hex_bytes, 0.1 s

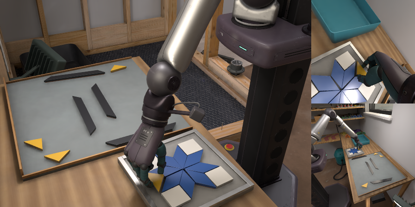R -3 610 584, 18 98 11, -61 20 -76, 13, tips 15 27 124, 15 67 125, 7 43 68, -10 41 60, -22 40 54. Base. Camera 650, 0 57 83, 100 0 0

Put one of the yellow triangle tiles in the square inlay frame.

800800800800800800FFF800800800800800800800800800800800800800800800800800800
